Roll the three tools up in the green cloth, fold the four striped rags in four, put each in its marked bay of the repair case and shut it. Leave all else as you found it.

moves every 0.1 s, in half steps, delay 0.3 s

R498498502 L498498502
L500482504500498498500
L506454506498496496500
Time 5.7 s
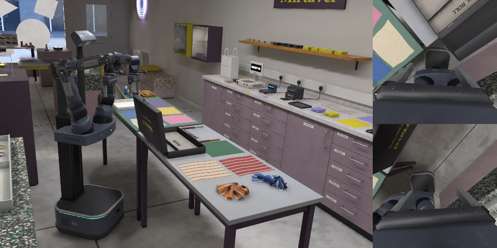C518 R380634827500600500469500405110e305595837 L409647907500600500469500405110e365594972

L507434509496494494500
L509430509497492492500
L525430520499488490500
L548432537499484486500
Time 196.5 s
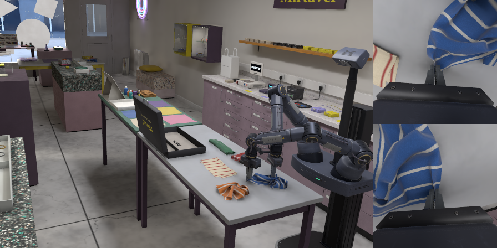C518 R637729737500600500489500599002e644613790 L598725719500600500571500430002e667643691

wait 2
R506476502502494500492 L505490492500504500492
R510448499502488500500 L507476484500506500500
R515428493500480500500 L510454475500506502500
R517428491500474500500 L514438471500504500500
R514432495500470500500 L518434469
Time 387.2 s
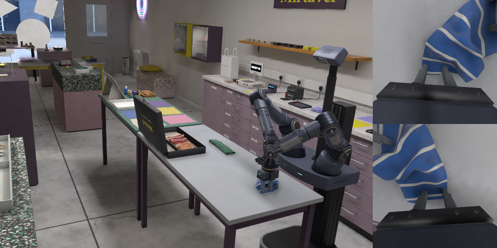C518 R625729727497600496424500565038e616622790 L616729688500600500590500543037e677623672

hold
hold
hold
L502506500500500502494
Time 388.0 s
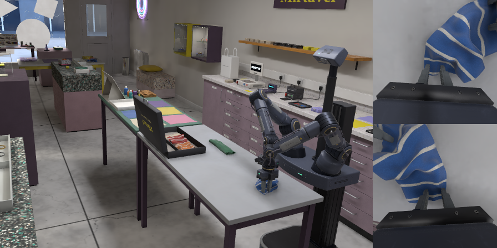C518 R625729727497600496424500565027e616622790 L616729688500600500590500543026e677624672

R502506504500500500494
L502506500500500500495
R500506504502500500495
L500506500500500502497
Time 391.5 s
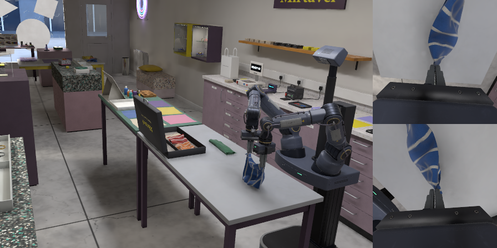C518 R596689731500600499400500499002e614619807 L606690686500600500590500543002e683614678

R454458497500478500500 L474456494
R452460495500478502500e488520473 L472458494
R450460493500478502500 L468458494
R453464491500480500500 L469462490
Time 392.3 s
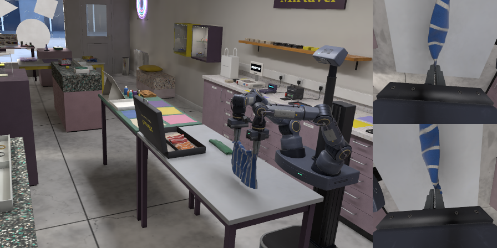C518 R576671729501600500406501467002e612625797 L595671683500600500590500543002e673617683

R490490497 L492488497
R498496500
R502500502500498500500
hold
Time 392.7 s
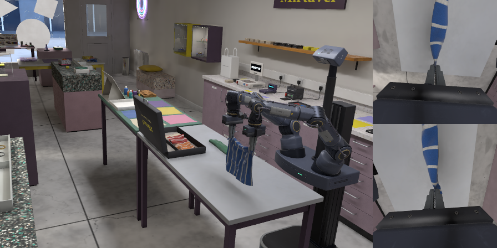C518 R569666727500600500409500458002e612627790 L590666682500600500590500543002e668620686

hold
hold
hold
hold
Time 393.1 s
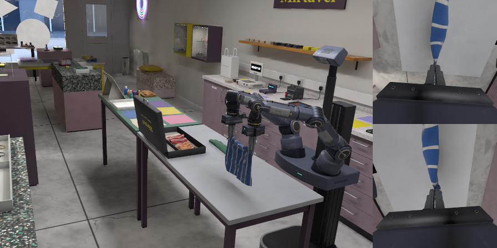C518 R568666727500600500410500457002e612628789 L589665682500600500590500543002e667621687

L504500502
hold
L504498500
hold
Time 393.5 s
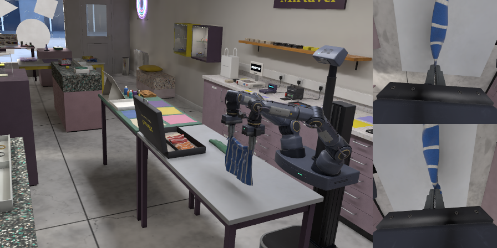C518 R568666727500600500410500457002e612628789 L589665682500600500590500543002e667621687

hold
hold
hold
hold
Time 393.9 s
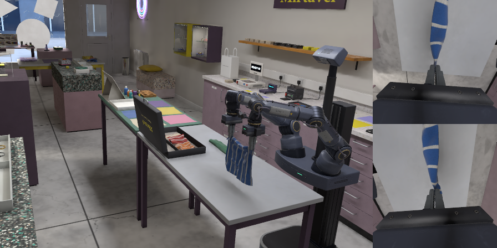C518 R568666727500600500410500457002e612628789 L590665682500600500590500543002e667620686

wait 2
R504512502500500502500 L504514502500500502500
R506528502 L506530504
R510542505498500504500 L510542505498500504500e518500477
R514550507496500506500 L514548507498500506500
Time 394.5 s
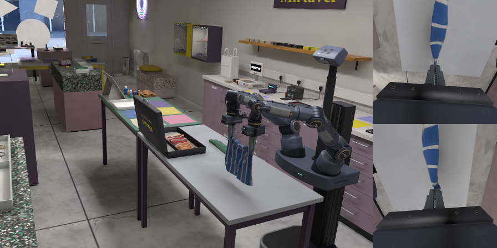C518 R568666727500600500410500457002e612628789 L590666682500600500590500543002e667620686

R523546514 L525546512
R537540519498500504500 L537540519500500504500
R547528523 L545528523
R552518526e503486544 L553518524500500502500
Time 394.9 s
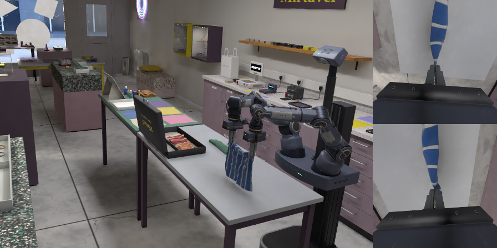C518 R570674728497600499410497457002e610627796 L591674682497600498590503543002e671619682

R552512526 L552512526
R552512526 L552510526
R552514526 L552514526
R550518525 L553518524500500498500
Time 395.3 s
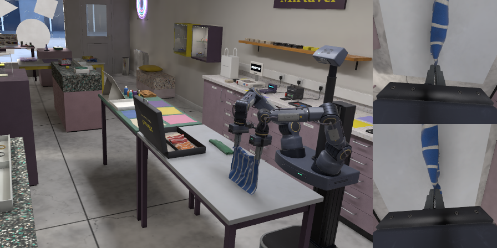C518 R580681733495600498410495458002e611623806 L601681687495600498590506542002e681614680

R543522521500500498500 L545522519
R535524516 L535524516500500498500
R527522514 L527522514
R521516509500498498500 L519516511502500498500
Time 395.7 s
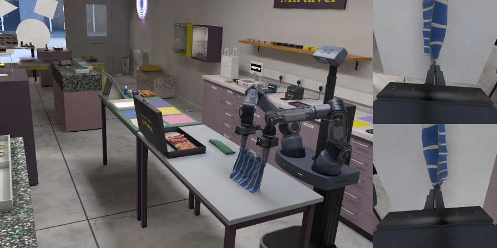C518 R589684737495600498410495458002e614619813 L611684691495600498590505542002e689609680

R514508507 L514510507
L506504502
R502500500
hold
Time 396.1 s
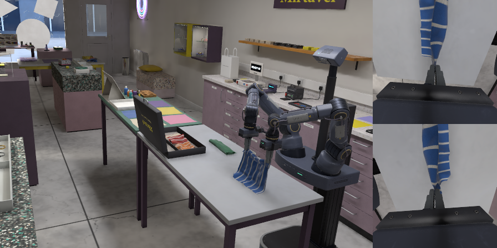C518 R595689740497600498410496457002e615618816 L617689694497600499590504543002e692608680

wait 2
R502498502
hold
R508500505 L508500505
R519502509 L519502509
R535506516e507494515 L535506516
R545508523e511492519 L547508521
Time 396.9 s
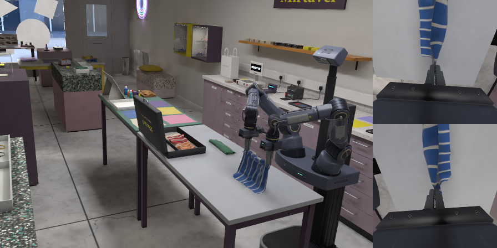C518 R595689740497600498410496457002e615618816 L617689694497600499590503543002e692608680

R547516523e511492517 L549514523
R549524523502500498500 L547522523500500498500
R545532521502500496500 L543532521500500496500
R537536519502500496500 L539538519502500496500
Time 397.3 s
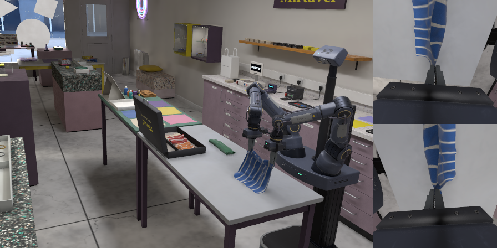C518 R603691743497600498410496457002e617617820 L624691698497600499590504543002e697606681

R535540516 L535542516502500496500
R533544514500500498500 L531544514
R527544514500500498500 L527544514
R519540511 L521540511
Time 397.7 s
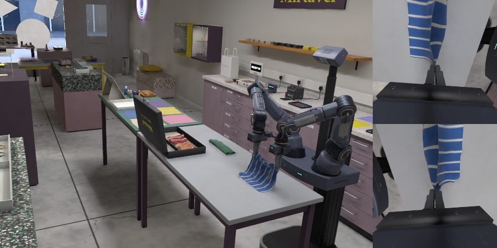C518 R610697747499600499410498457002e618615822 L632697701499600499590502543002e700604681

R515534509 L516534507
R516528507 L514528507
R510518505 L510518505
hold
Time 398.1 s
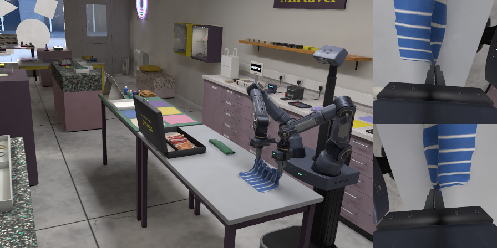C518 R616707750500600500410500457002e617616821 L638708704500600500590500543002e699605681

R502500500
hold
hold
hold
